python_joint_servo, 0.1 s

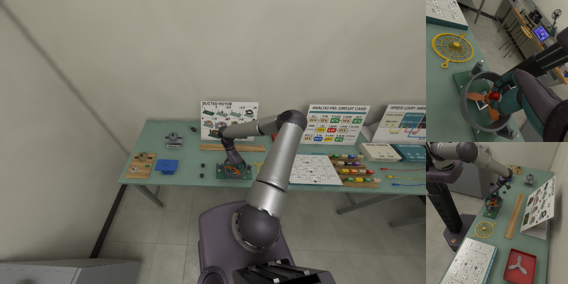R joints 37 73 49 94 -60 86 -165, 426 -75 102, 0 0 -100, -91 -42 0, 17, tips 15 29 124, 24 60 125, 7 62 125, -10 42 56, -22 41 51. Torso joints 838. Base. Head -10 52. Camera 17 140 897, 61 -11 -79, -17 -99 0
arm.servo_j([0.642, 1.279, 0.863, 1.641, -1.046, 1.496, -2.883])
arm.gripper.move(0.017)
arm.move_thumb(0.015, 0.029, 0.124)
arm.move_index(0.024, 0.060, 0.125)
arm.move_middle(0.007, 0.062, 0.125)
arm.move_ring(-0.010, 0.042, 0.056)
arm.move_little(-0.022, 0.041, 0.051)
torso.move(0.838)
base.move(0.000, 0.000, 0.000)
head.move(-0.173, 0.907)

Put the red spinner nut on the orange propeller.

arm.servo_j([0.641, 1.284, 0.860, 1.639, -1.050, 1.492, -2.883])
arm.gripper.move(0.002)
arm.move_thumb(0.016, 0.045, 0.120)
arm.move_index(0.022, 0.054, 0.123)
arm.move_middle(0.006, 0.054, 0.121)
arm.move_little(-0.021, 0.041, 0.051)
head.move(-0.171, 0.905)
